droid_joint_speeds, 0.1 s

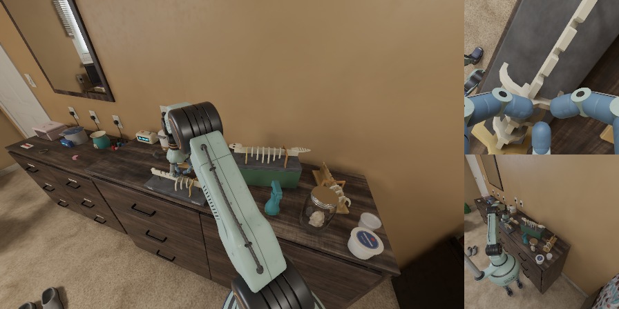R joints 33 41 74 6 64 48, 500 -313 1017, -1 7 -100, 10 -99 -7, 19, tips 0 -17 132, 16 8 132, -16 9 133. Torso joints 312. Base. Head -64 36. Camera 7 132 1580, 36 -73 -59, -90 -44 0

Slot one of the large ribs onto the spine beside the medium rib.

[0.00, 0.00, 0.00, 0.00, 0.00, 0.00, 0.85, 0.000, 0.000, 0.000, 0.000, 0.000, 0.000, 0.000, 0.000, 0.000, 0.000, 0.000, 0.000, 0.00, 0.00, 0.00]
